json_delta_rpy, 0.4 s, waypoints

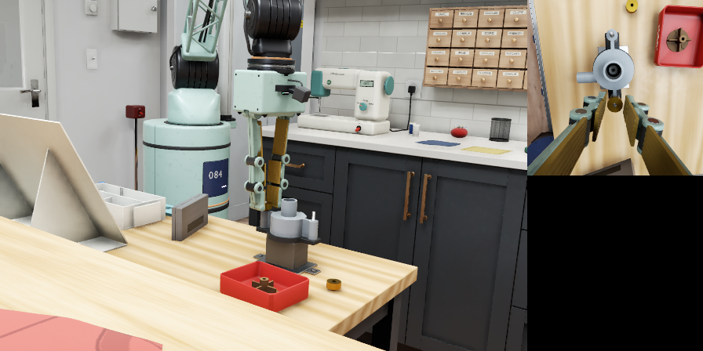R 694 -493 949, 0 0 -100, -18 -98 0, 31. Camera 1314 -1351 1196, -58 79 -19, 80 60 4

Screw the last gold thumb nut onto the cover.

{"arm": {"position": {"x": 8.5, "y": -1.3, "z": 47.9}, "rotation": {"roll": -1.1, "pitch": -1.2, "yaw": 7.3}, "grip": 0.23}}
